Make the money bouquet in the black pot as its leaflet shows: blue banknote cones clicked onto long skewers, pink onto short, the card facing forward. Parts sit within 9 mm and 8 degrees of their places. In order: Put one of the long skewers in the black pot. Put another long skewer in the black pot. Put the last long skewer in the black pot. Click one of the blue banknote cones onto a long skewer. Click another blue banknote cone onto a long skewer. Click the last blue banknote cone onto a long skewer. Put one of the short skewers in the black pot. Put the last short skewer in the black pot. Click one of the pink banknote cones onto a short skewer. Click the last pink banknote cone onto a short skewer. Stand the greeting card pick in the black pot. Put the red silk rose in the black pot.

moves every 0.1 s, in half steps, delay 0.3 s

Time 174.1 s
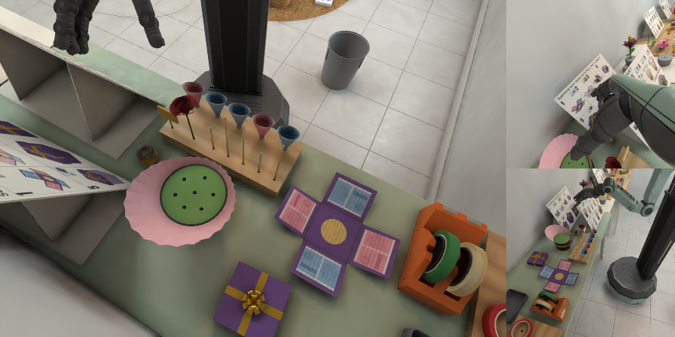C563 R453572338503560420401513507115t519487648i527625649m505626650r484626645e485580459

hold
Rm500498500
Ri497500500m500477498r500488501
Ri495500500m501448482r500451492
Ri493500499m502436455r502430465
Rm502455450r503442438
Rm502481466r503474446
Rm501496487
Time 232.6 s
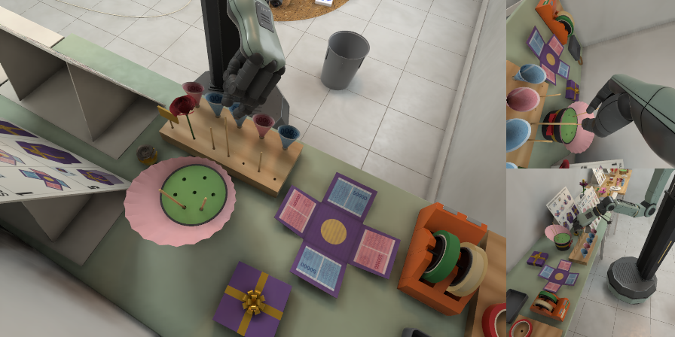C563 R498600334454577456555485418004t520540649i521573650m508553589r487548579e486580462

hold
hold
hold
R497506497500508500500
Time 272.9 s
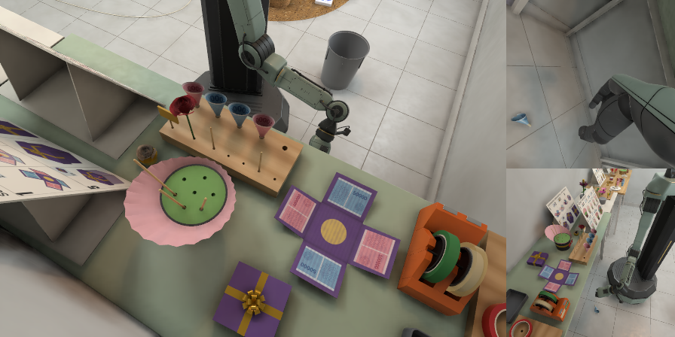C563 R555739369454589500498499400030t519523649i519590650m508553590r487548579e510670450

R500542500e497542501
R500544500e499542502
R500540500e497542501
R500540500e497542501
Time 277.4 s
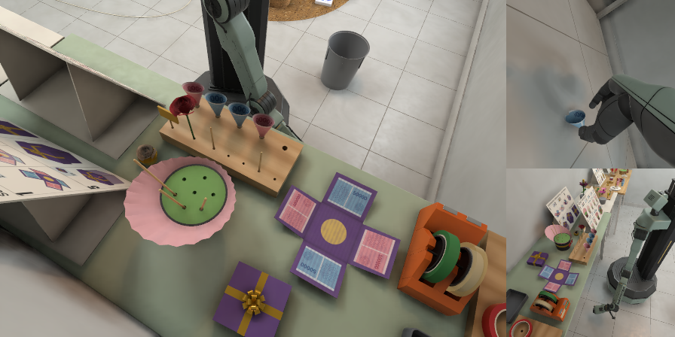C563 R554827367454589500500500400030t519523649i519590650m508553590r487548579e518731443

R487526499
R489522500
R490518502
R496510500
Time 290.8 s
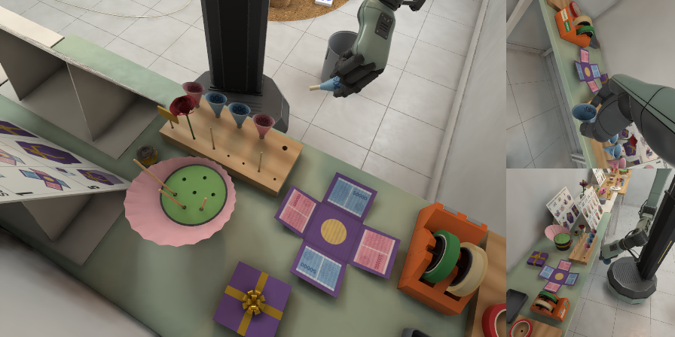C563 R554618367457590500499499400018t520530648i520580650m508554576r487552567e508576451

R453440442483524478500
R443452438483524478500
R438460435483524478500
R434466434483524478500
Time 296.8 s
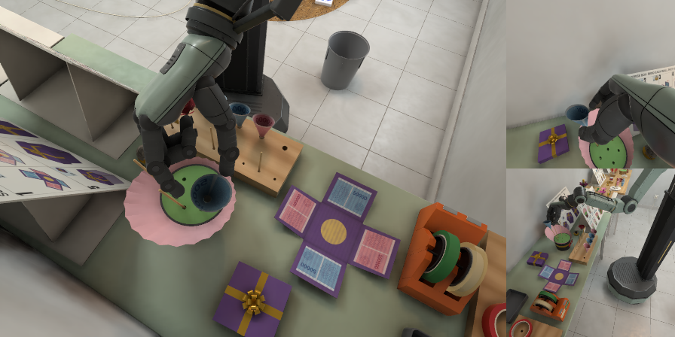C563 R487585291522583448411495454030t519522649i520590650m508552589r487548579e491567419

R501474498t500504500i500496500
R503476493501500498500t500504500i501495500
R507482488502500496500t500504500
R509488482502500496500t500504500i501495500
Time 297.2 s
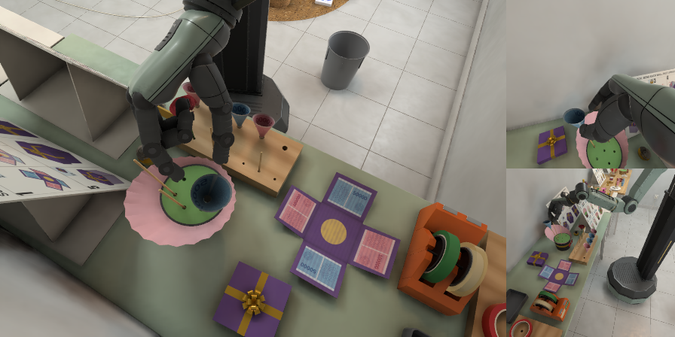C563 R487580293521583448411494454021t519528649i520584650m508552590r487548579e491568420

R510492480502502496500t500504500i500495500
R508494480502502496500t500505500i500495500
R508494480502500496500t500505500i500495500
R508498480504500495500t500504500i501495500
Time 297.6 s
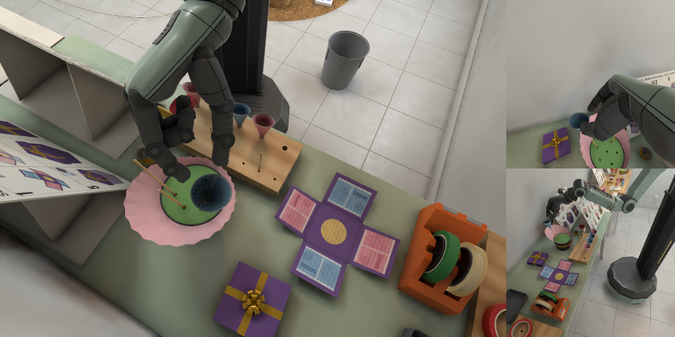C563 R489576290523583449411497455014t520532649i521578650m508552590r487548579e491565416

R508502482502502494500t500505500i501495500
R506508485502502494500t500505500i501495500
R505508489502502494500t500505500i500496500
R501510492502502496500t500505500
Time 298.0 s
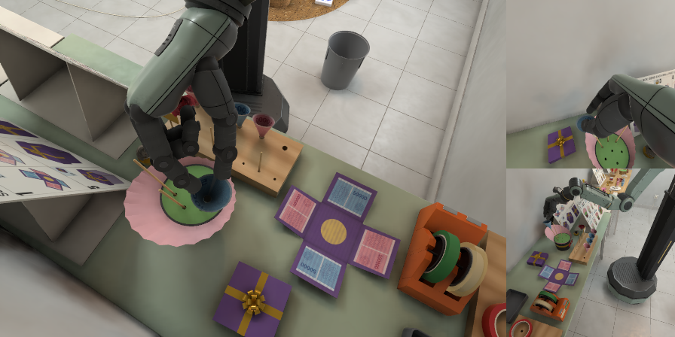C563 R491575286525583450411501455005t520538649i521572650m508552590r487548579e492562411

R500514496502502496500t500509497i501491497m500500498r500500499
R497518501t500501500i500499500m499500500r500500501
R493524506501500498500t500499501i500502501
R492526508m500500501
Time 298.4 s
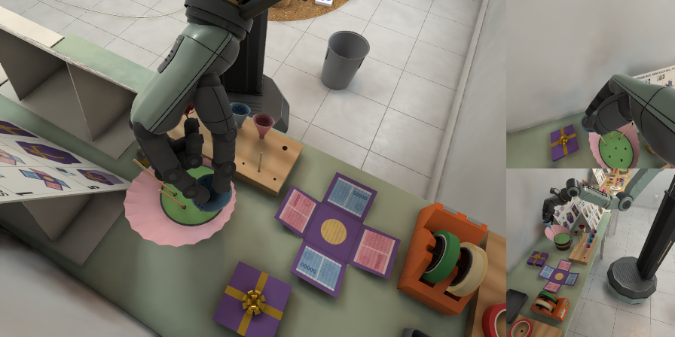C563 R492578283528583451410505457000t520544649i522567650m508552590r487548579e492560409

R494522508
R497518507
R495516507
R495520507t499500499
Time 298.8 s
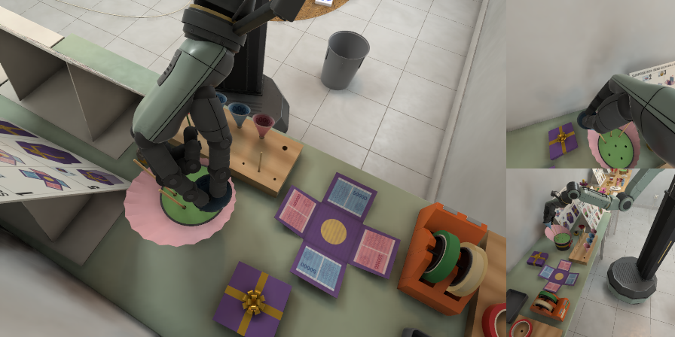C563 R490583284528583452410506457000t520545649i522567650m508552590r487548580e491561410

R495522507i499503500
R496520505t497498500
Rt495498500i498506501
R499518502t495497500i498507502
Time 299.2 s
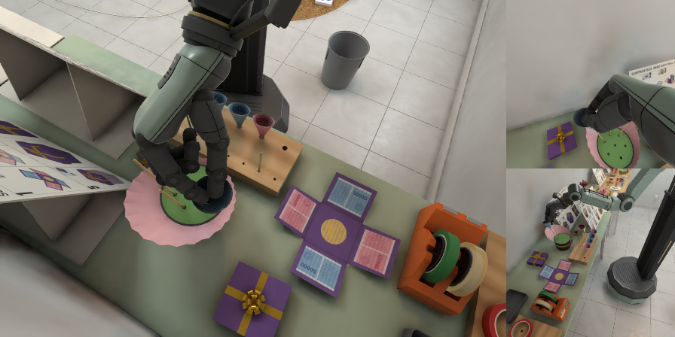C563 R490585286529582451410506457000t522547648i523564650m508552590r487548580e491563412

Ri498508502
Rt496498501i499506502
Rt498504499i500499499m500500498r500501498
R499514502t498506498i500496498m500500497r500500497
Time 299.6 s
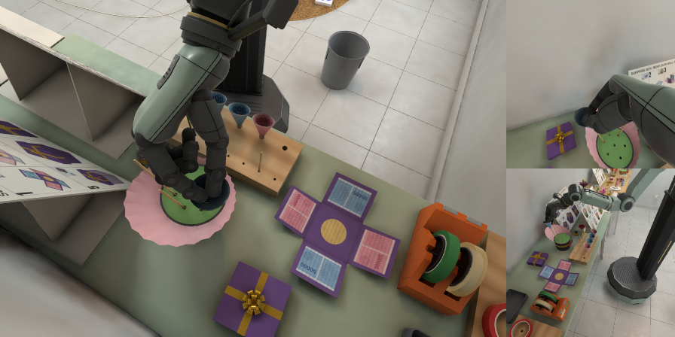C563 R489585286529582451410506457000t522547648i522564649m508552590r487548580e491563412

R501498498t498503498i500498499m500500498r500500498
R505478493t497497500i499504501m500500501r500500501
R509460489t498494501i499507502m500500502r500500502
R510450491t499494501
R510448496503498503500
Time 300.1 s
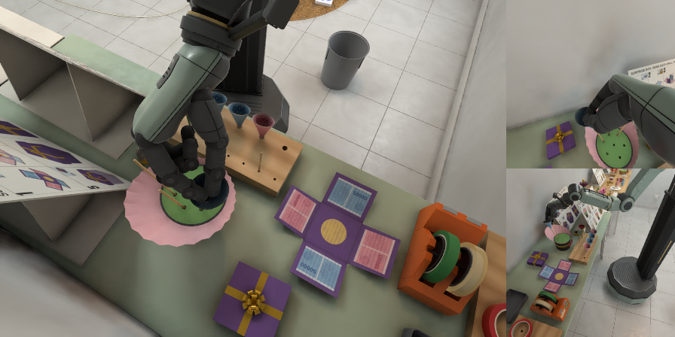C563 R489585286528583452410506457000t521548647i522564649m508552587r487548578e491563412

R512452498506496507500t500497500i500502500
R514458503509494510500t500495500i499505500
R517462511513490512500t500492501i499508500
R522462520515488515500t500490501i498511500
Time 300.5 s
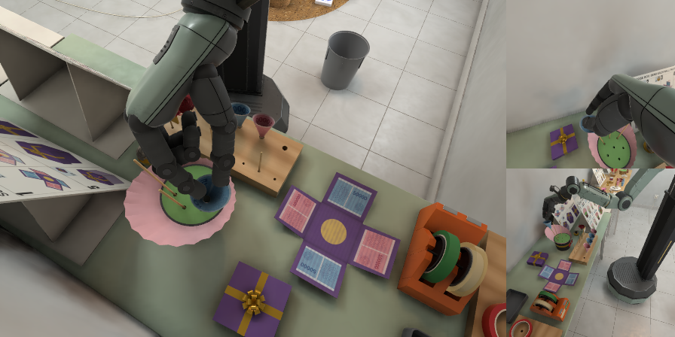C563 R492574284527584453410505456000t519542648i522570650m508552589r487548580e492560408

R525466528518486520500t500489500i498511500
R525478534521484522500t500489500i499511500
R524492540523484523500t500491500i499508500
R522510546523484523500i500505500
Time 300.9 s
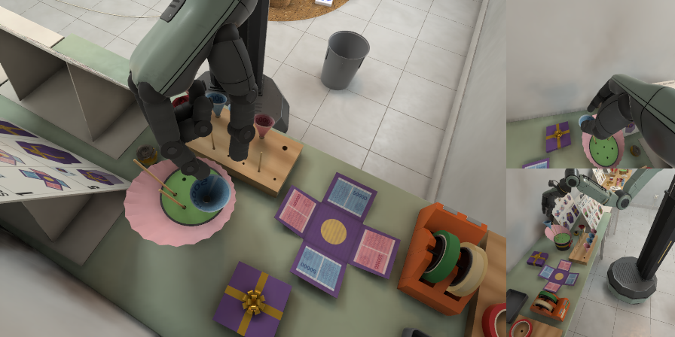C563 R496566288521591464414500450014t519533649i520580650m508552589r487548580e495556404

R522522550521484522500
R520536556521484522500
R520550562523484523500
R519562564523484523500
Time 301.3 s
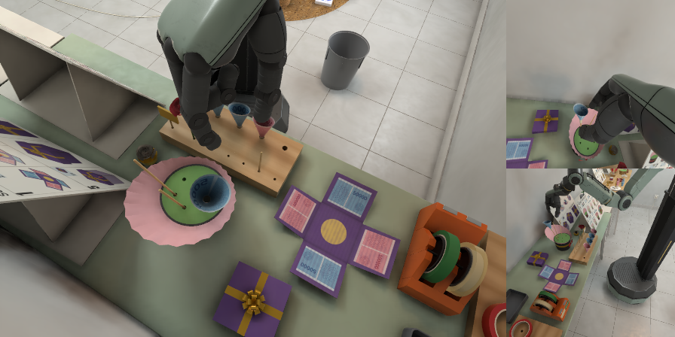C563 R500566298508598481421495439029t519523649i520589650m508552589r487548580e500555403

R518568566521484522500
R517572568521484522500
R517572568521484522500
R516572567521484522500
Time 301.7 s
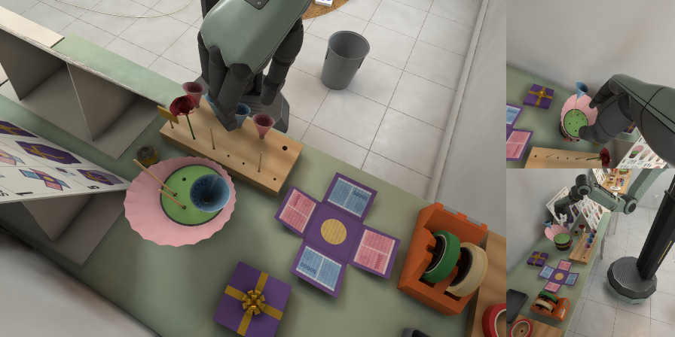C563 R504577313492600497430493429030t519522649i520590650m508552589r487548580e503560411

R514574566523484523500
R514576566523484523500
R512574565521484522500
R510568560519486521500
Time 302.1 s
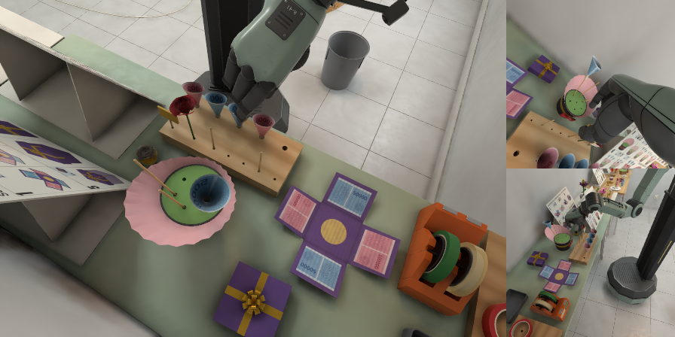C563 R506593329475596511441493419030t519522649i520590650m508552589r487548580e504567423

R508560553517488518500
R507548542514490512500
R504534528510494508500
R503518514505498504500
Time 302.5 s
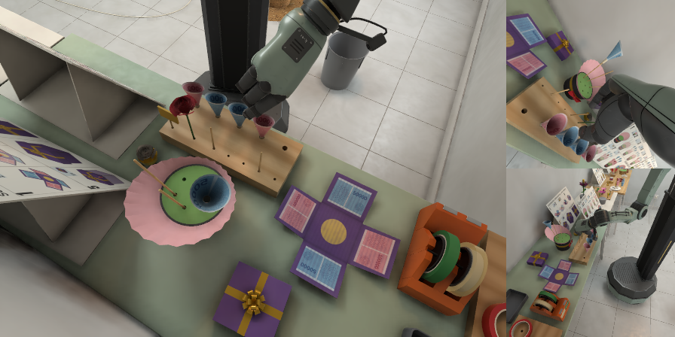C563 R508609343457588521452497413030t519522649i520590650m508552589r487548580e504572433

hold
R500500500500500500500
hold
R497502501
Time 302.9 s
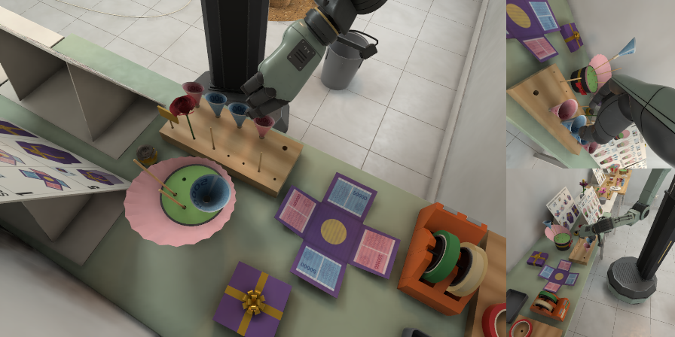C563 R509615348451584524455500411030t519522649i520590650m508552589r487548580e504573437

R492520503
R487540505
R483548510
R479548513
R478540512
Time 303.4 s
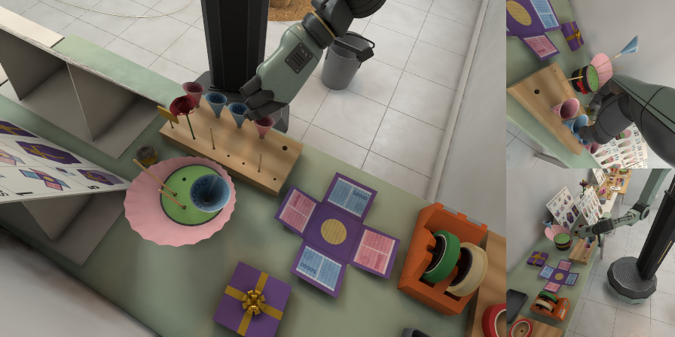C563 R508618349451584524455500411030t519522649i520590650m508552589r487548580e503574438

R476530512
R478522512
R481516509
R490506504
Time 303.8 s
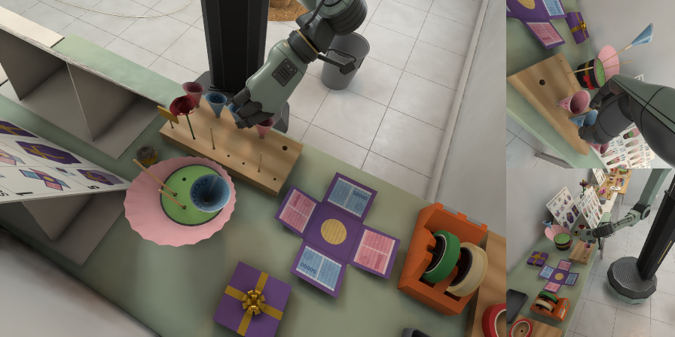C563 R503628351451584524455500411030t519522649i520590650m508552589r487548580e500575441

hold
hold
Rt500504500i500498500
Rt500508500i500494500
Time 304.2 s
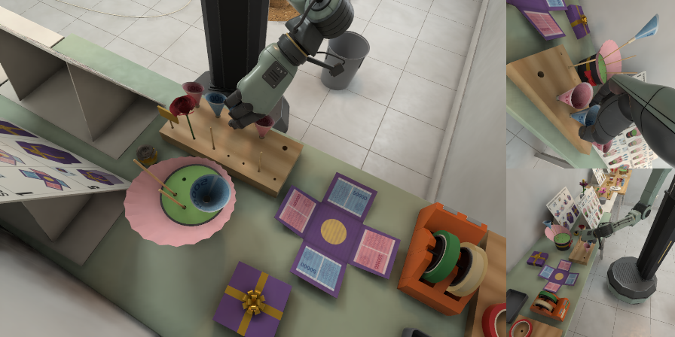C563 R500630353451584524455500411030t519522649i520590650m508552589r487548580e498576444

hold
Rt500505500i500494500
Rt500501499i500497499
Rt501505499i501494499m500500499r500500498
Rt501507498i501493498m500500496r500500496
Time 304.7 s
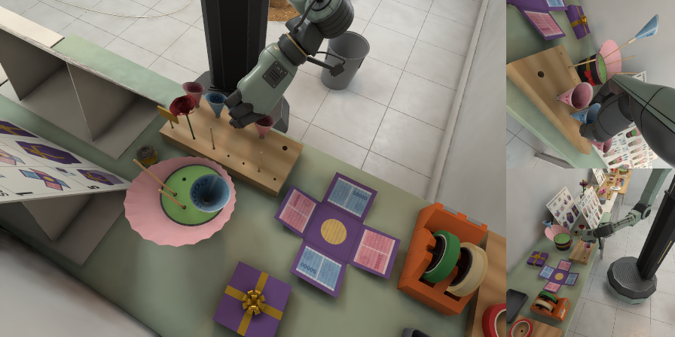C563 R500630353451584524455500411022t519528649i520586650m508552589r487548580e498576444

Ri501493499
Rt500507499m500500496r500500496
Rm500500496r500500497
Ri501493499m500500496r500500497
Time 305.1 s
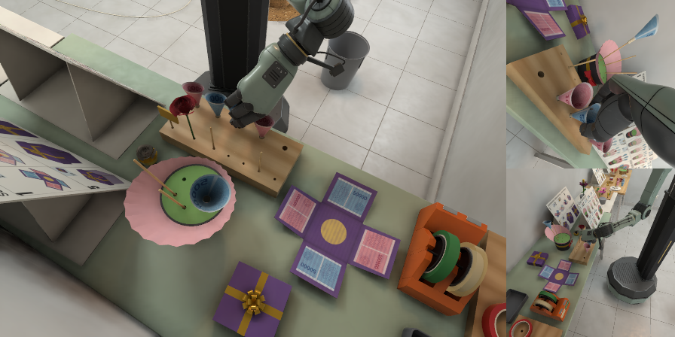C563 R500630353451584524455500411020t520529649i520584650m508552588r487548578e498576444

R500498500i501492499m500500496r500501497
R500480500m500500496r500501497
R498460499m500500496r500501497
R496446494503500499500
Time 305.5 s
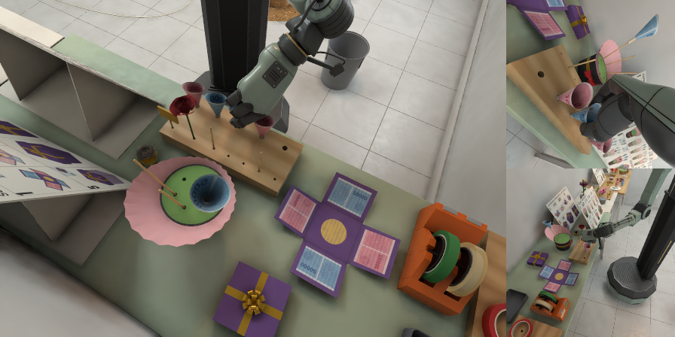C563 R500630353451584524455500411019t520530649i520584650m508552582r487548573e498576444

R492438484m500501498r500501498
R482432465505498498500
R474428448506498496500
R468428437505498498500m500501499r500501499
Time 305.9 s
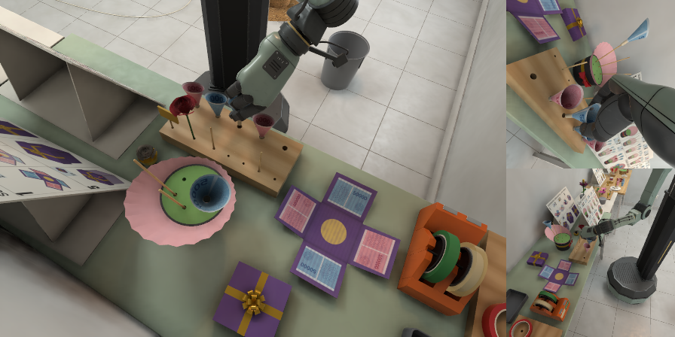C563 R499623352452584524455500410020t520529649i520584650m508552577r487550569e498576444

R464434429504498500500
R463440422503498499500
R462444419503498497500
R460448419503498497500
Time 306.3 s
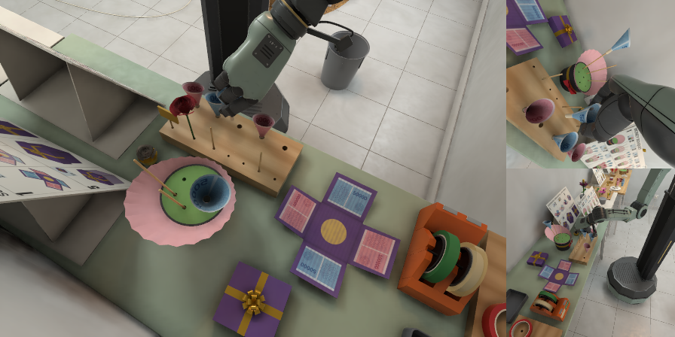C563 R494607342453584527457505410020t520529649i520584650m508554576r487551568e499573434

R460450419501498498500
R460452419501498498500
R458454418503496499500
R458454418503496497500
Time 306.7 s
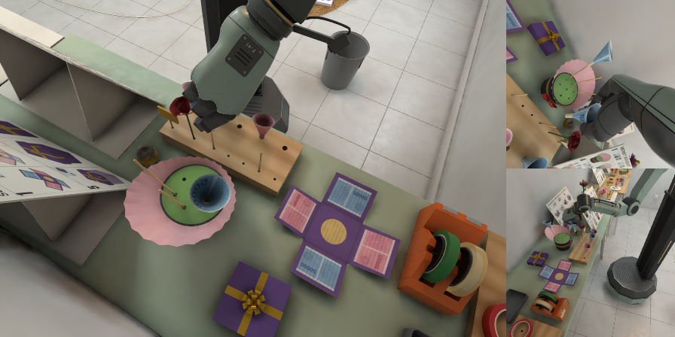C563 R486595325454584529458509410020t520529649i520584650m508554575r487551568e499564417

R458456418
R458460424501498498500
R465468434502496496500
R473476450
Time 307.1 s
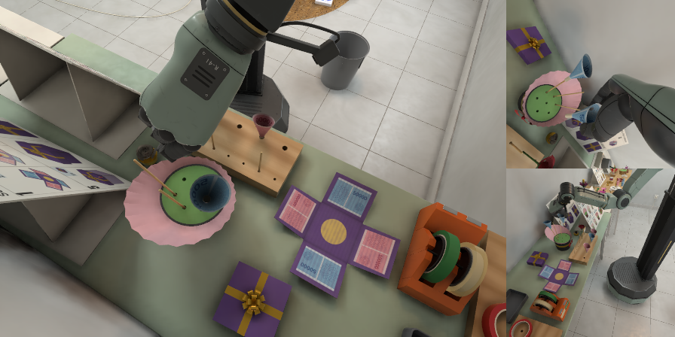C563 R477584306455584531460512409020t520529649i520584650m508554575r487551568e497552399

R480482464
R491492481498498499500
hold
hold
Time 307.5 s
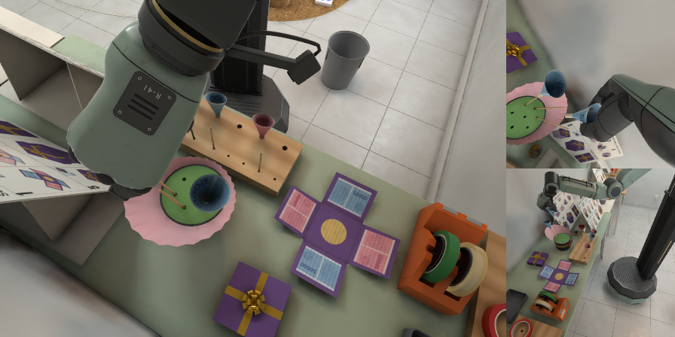C563 R469577292456584532461515409020t520529649i520584650m508554575r487551568e493537386

hold
R510510496503502499500
R517522490
R516522492
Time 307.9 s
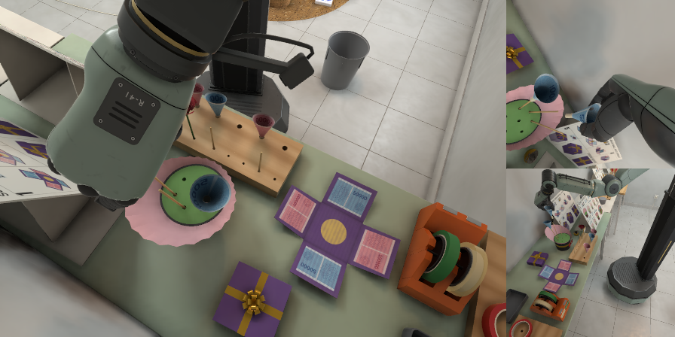C563 R467576289456584532462515409021t520529649i520584650m508554575r487551568e493535384

R510520498
R504516500
R501516503
R502518505
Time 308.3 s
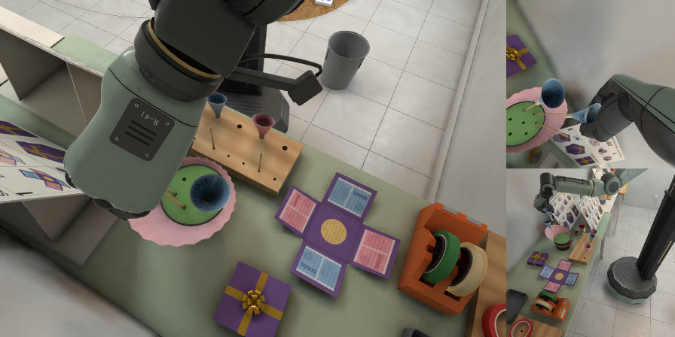C563 R470579288457584534461516409021t520529649i520584650m508554575r487551568e494532383

R503518503
R502512501
hold
hold
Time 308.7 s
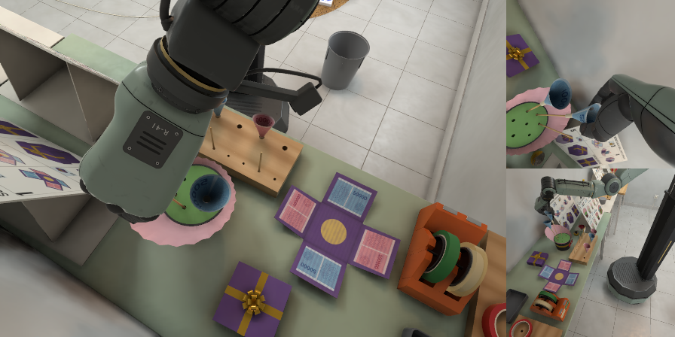C563 R471583288457584533461516409021t520529649i520584650m508554575r487551568e494533383

hold
Rt500504499i500496499
Rt501500500i500499500
Rt500499500i500501500
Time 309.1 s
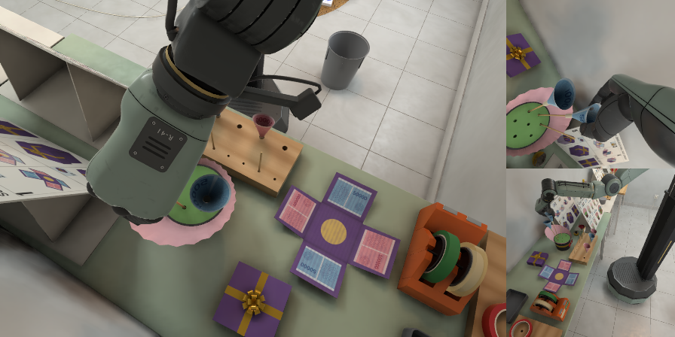C563 R471585288457584533461516409021t520529649i520584650m508554575r487551568e494533384

hold
Rt500499500i500501500
Rt500499500i500501500
Rt500495500i500505500m500500501r500500501
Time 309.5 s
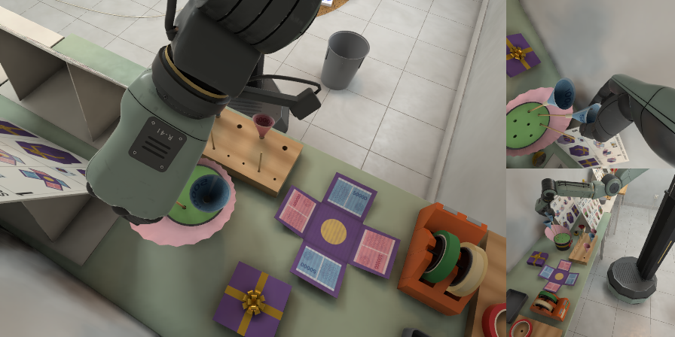C563 R471585288457584533461516409022t520528649i520585650m508554575r487551568e494533384

Rt500495500m500499506r500498506
Rm500499507r500499506
Rm500500507r500499507
Rm500500507r500499506
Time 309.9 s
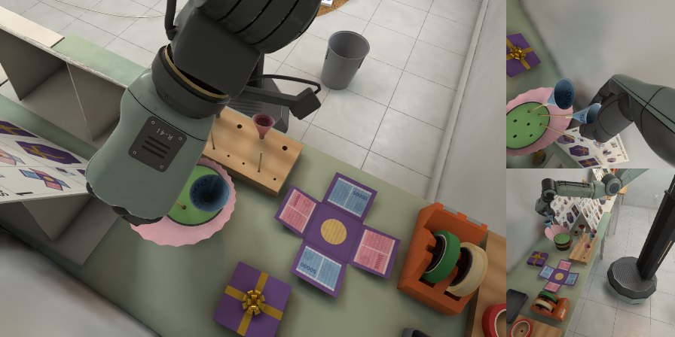C563 R471585288457584533461516409025t520526649i520587650m508554576r487551568e494533384

Ri500499500m500499506r500499505
R508496497m500499505r500499503
R522492489503500499500
R528486485t500504500i500496500r500500501
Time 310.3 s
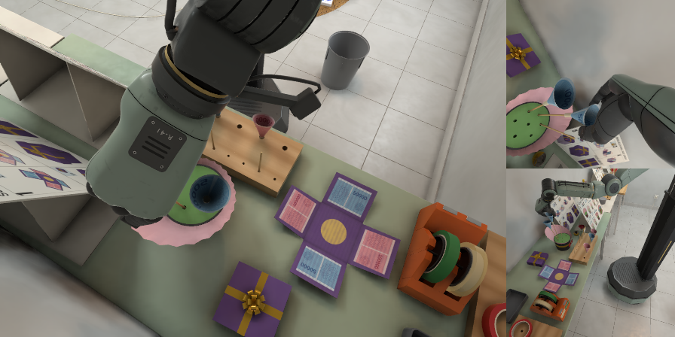C563 R471585288457584533461516409030t520523649i520590650m508553585r487549576e494533384

R523480486t500505500i500494500
R515476489t500505500i500494500
R508472492t499504500i500493500
R500474496497500503500t500504500i501493500
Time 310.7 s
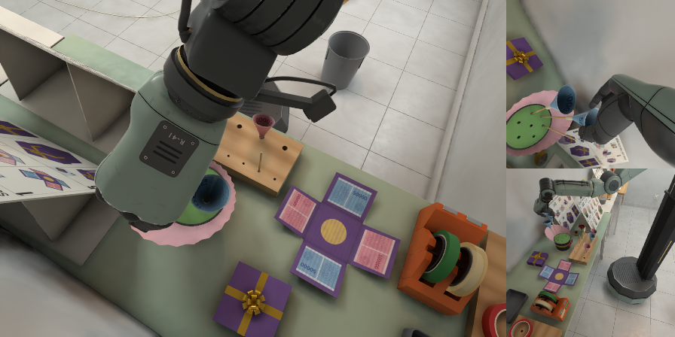C563 R475583287457584534461517409028t520523649i520589650m508552589r487548579e496528381

R494480498492500503500t500504500i501493500
R490486502492500503500t500505500i501493500
R485488505492500503500t500505500i501494500
R484492507492500503500t500505500i501494500
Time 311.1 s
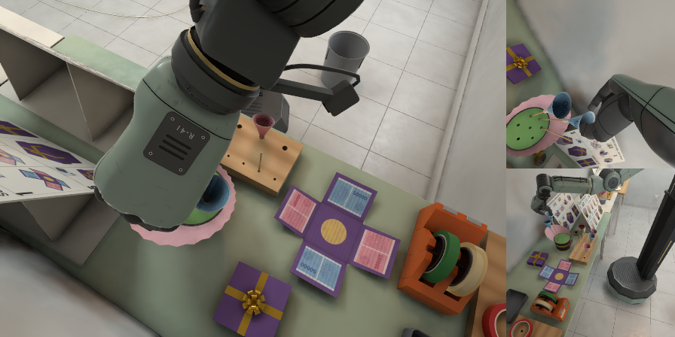C563 R476577285456584533461516409018t519529649i520580650m508552589r487549580e498525379

R485494505494500504500t500505500i500494500
R487494505494500504500t500505500i500495500
R489496506492500503500t500505500
R491500507492500503500t499505500
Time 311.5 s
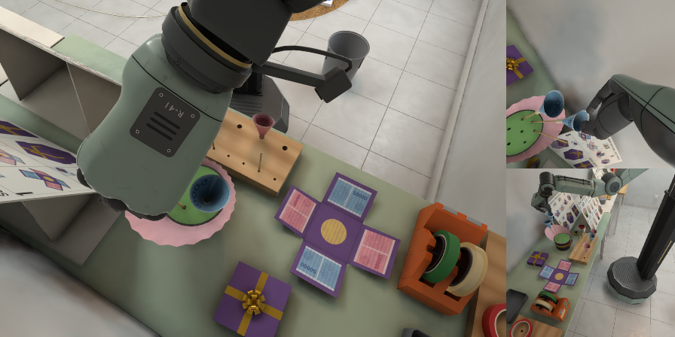C563 R474575285454585528461509408008t520535649i522572651m508552590r487549580e497532383

R491500505494500504500t500505500
R494502504494500504500t500503499i501497499
R497506503494500504500t500503500i500500499
R497508503495500502500i500501500
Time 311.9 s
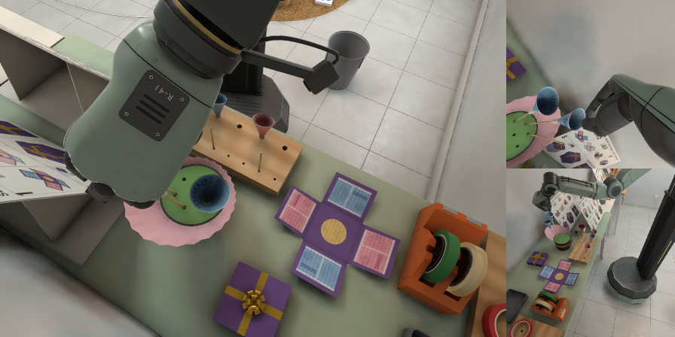C563 R471574286452585523461503408000t520541649i522568651m508552590r487549580e496537386

R497506503495500502500
R496508505495500502500
R496508505494500504500
R498510504495500502500
